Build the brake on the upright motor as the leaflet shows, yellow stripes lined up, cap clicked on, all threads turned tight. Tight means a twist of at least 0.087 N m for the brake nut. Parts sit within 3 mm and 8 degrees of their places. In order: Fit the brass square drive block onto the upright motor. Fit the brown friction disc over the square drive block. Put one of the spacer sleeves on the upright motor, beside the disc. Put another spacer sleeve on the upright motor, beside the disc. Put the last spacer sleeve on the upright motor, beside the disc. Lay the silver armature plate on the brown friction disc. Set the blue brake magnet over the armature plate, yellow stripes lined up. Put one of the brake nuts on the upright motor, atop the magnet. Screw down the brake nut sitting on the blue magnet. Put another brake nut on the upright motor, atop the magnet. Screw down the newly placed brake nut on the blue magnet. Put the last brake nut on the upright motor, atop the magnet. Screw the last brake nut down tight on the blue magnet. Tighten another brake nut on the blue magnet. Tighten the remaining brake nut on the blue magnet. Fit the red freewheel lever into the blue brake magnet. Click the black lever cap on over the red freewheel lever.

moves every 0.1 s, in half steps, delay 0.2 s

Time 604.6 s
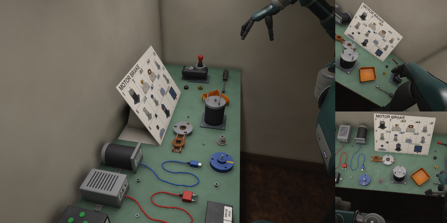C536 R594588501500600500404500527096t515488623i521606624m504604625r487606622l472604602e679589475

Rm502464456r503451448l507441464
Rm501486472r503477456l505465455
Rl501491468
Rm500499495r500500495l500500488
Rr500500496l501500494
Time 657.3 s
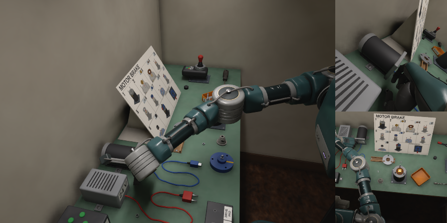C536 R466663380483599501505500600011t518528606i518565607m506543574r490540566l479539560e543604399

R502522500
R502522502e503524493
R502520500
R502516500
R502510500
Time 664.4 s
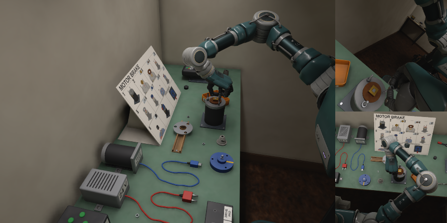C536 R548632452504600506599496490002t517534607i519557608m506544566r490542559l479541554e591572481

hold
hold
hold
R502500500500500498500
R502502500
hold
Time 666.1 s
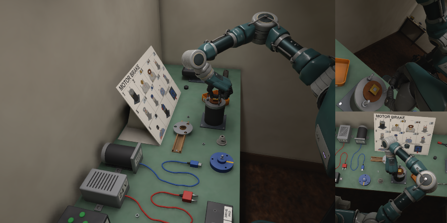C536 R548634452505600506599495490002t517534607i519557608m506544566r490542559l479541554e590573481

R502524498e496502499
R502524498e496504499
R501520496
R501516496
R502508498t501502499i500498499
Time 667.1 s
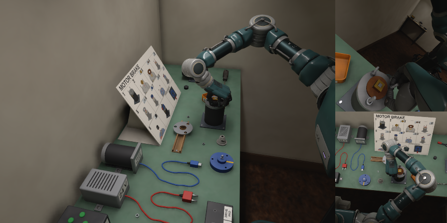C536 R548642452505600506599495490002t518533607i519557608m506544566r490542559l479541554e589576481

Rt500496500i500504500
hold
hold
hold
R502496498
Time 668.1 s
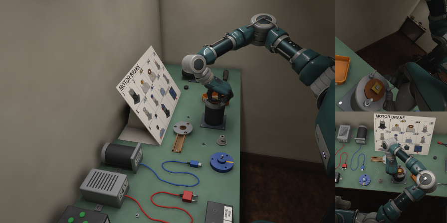C536 R548637452505600506599495490010t517528607i519562608m506544567r490542559l479541554e590574482

R500446498r500500502e506456487
R501466496m500500502l500500502e502472489
R502486498t500501500m500500502r500500502
Rr500500502
Rl500499501
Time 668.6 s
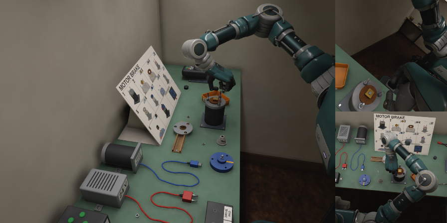C536 R548624452505600506599496490009t518530607i518564608m506544573r490542562l478541557e592566479

Rr500499502
Rt500497504i500503505m500500504
Rt500486514i498516515m499505523l501499501
Rt501474518i502531517m497528544r500499501
Rt501465512i505535510m498552544
Rt498472504i506522502m498551528
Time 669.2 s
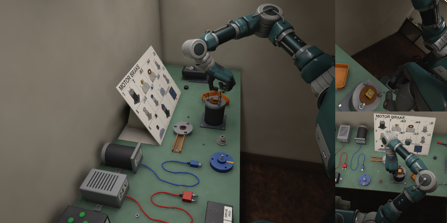C536 R548624452505600506599495490011t518529609i517566611m506543576r490541565l478540559e592565479

Rt497483499i505508500m503537509
Rt497492498i503504499m503519501
hold
hold
hold
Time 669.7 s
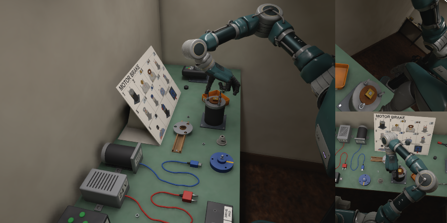C536 R548625452505600506599495490096t516489624i523603625m505602626r490540566l479539560e592565479

Ri500501500
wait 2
R489488494500508500500t500502501i500498501m500498500
R474480492500518502500
R453488487498530502500e473494482
R437504486497538505500e460502478
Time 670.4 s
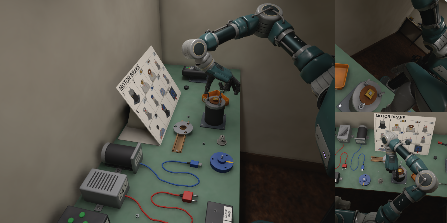C536 R547624452505600505599495488096t515488623i524606624m506606625r490540566l479539560e591565479

R423524484497548505500e450514476
R416540483497554507500e448526478
R414554481499556506500
R418562483499554506500e456558489
R430568483499546506500e462560492
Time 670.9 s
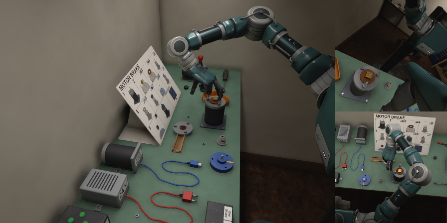C536 R530627449504600501588497453096t515490624i524604625m506605625r490540566l479539560e581567473

R443570487499534506500e468550489
R458568489499520506500e470544487
R468564489e472554488
R481556493
R489550496
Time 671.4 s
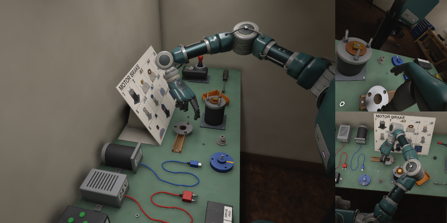C536 R512644445500600500566499425096t515490624i524604625m506605625r490540566l479539560e570580470

R497540496
R501530496
R502516498
hold
R502498498
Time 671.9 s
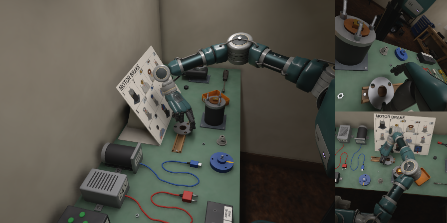C536 R509656445500600499565500424096t515490624i524604625m506605625r490540566l479539560e567588468

hold
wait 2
R502506500
R502514502502500498500
R502520500
R502522498
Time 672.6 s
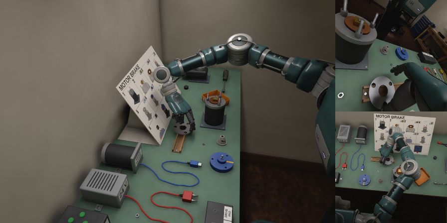C536 R509658445499600499565500424096t515490624i524604625m506605625r490540566l479539560e567589468

R502520498
R502516498e497504494
R504512497
R501508496t500503501i500496501m500498500
R502506498t500505501i500494501m500495500
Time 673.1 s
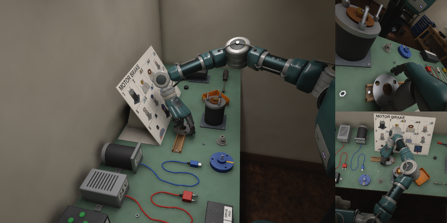C536 R509663445500600500565500424096t515490624i524604625m506605625r490540566l479539560e566592467

hold
Rt500504500i500496500m500495500
Rt500503500i500497500m500495500
Rt500503500i500497500m500495500
Rt500504500i500497500m500495500
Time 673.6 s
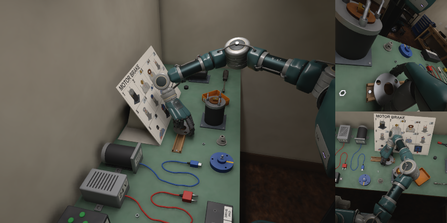C536 R509665445500600500565500424088t515495625i524598626m506600625r490540566l479539560e565592467

Ri500497500m500495500
Rt499500500i500501500m500499500
Rt500506501i500499500m500498500r500500499l500500499
Rt500512502i499496501m500495500r500500497l500500497
Rt501516502i499494501m500493500l501500497
Rt500514501r500500497
Ri500494501m500492500r500500497l501501497
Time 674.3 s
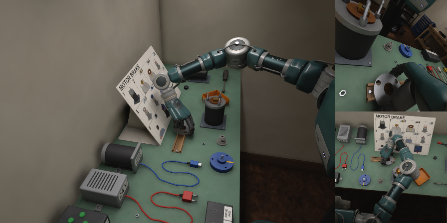C536 R509665445500600500565500424081t515499625i524595626m506595625r490540565l479539558e565592467

hold
Rr500500497
Rr500500497l500500498
R502496498
R502482498
R502464498r499501498l500501498
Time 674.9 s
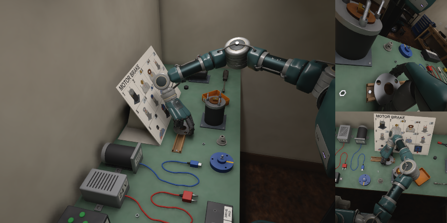C536 R509665445500600500565500424080t515500625i524595626m506594625r491540560l479540554e565592467

R502442498
R502424498e506466501
R504408497e508458501
R506400499r500502499l500501499e510454500
R512398502e515456504
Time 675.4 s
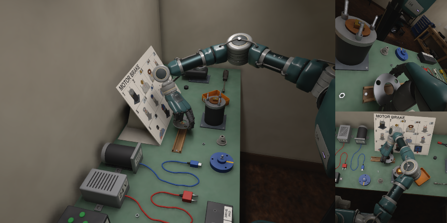C536 R509654445500600500565500424080t515500625i524595626m506594625r490541557l479541551e567587468

R524402508e524458510
R545418517e543464526
R567436526e561474541
R585460535e577484551
R591480538e583494552
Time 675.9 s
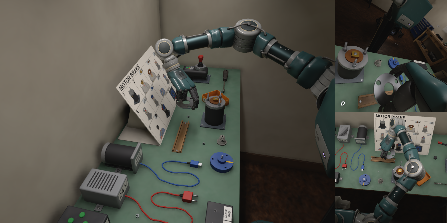C536 R514629447500600500566500425080t515500625i524595626m506594625r490542556l478542551e574575471

R589492534e582502546
R580498530e575510539
R569502525e564512530
R556508521
R539516514
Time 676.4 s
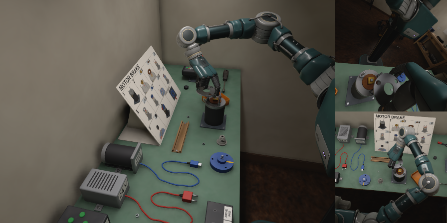C536 R536624457500600500566500425080t515500625i524595626m506594625r490542556l478542551e596573484

R523520506
R511514502
hold
hold
hold
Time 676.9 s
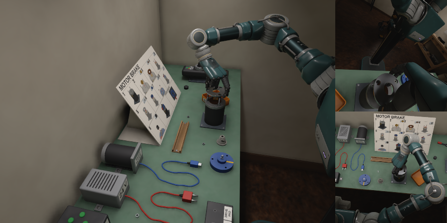C536 R545628461500600500566500425080t515500625i524595626m506594625r490542556l478542551e604577488

hold
R501498494502500500500
R501502492502502498500
R501508494502502498500
R502514498
R504520497
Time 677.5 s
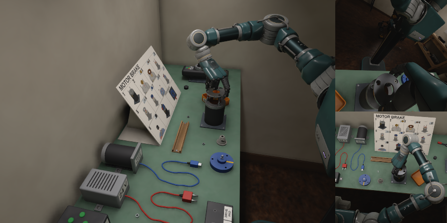C536 R545629460501600501565500424080t515500625i524595626m506594625r490542556l478542551e604577488

R504522497
R502522498
R502520498
R501514496
R502508498
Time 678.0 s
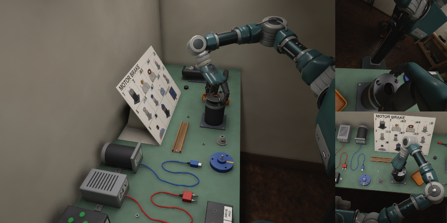C536 R545635460502600501565500424080t515500625i524594626m506594625r490542556l478542551e604579488

R501502496
R501502496
hold
R502500498
R502498500
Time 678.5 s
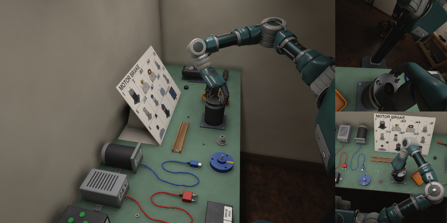C536 R545637460502600501565500424080t515500625i524594626m506594625r490542556l478542551e603580488

R502500500t501513501i499494500
hold
R500500498
Re498496498
R502502498
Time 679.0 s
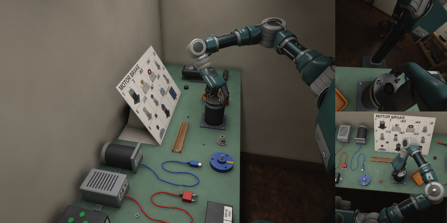C536 R545637460502600501565500424079t515500625i524594626m506594625r490542556l478542551e603580488

hold
hold
hold
R501502496
R501506496t500510501i499496501m500494500
Rt500503500i500499500m500498500
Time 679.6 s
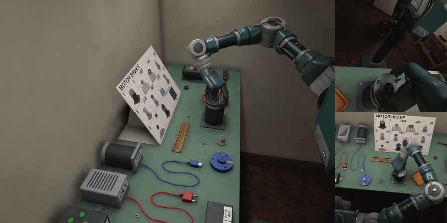C536 R545638460502600501565500424079t516500625i524594626m506594625r490542556l478542551e603580488

Rt500499500i500501500m500501500
Rt500499500i500501500m500501500
Rt500498500i500502500m500502500
Rt500498500i500502500m500503500
Rt500496500i500504500m500506500r500499501l500499501
Rt500496500i500505500r500497503
Rr500498506l500499504
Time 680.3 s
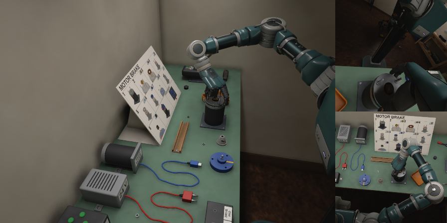C536 R545639460502600501565500424085t516497625i524597626m506597626r490542556l478542551e603580488

Rt500498500l501499504
R502496498m500501500l501499506
R502480498r500500502
R502460498t500497499i500503499m500504500r500500502l500499504
R501442494r500500502l500500502e501478496
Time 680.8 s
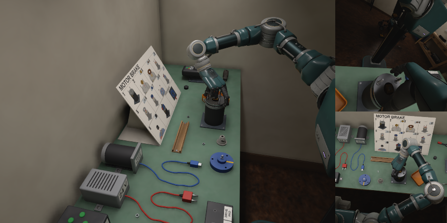C536 R545638460502600501565500424095t516492624i524602626m506602626r490540562l479540556e603580488

R501434484r500500502
R500450447500498500500r500500502
R498476411
R499502391500498500500e469486485
R500516385e463486482
